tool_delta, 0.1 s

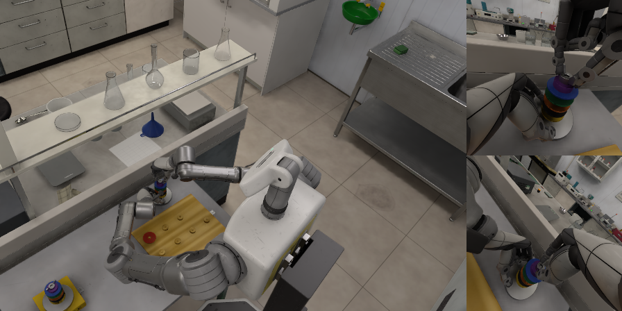R -147 1404 1082, -1 100 0, -93 -1 37, 7, tips 16 34 135, 18 66 136, 7 48 68, -11 47 60. L -160 1505 1067, 48 73 49, 76 -6 -65, 38, tips 12 -10 133, 18 -82 135, 7 -47 78, -11 -44 69. Camera 1523, 10 74 67, 99 -13 0

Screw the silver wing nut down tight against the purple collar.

R501501501501500541493t502519494i502482493m500500500r500500500 L489499509502499500505t500500501i498490501m500500500r500500500
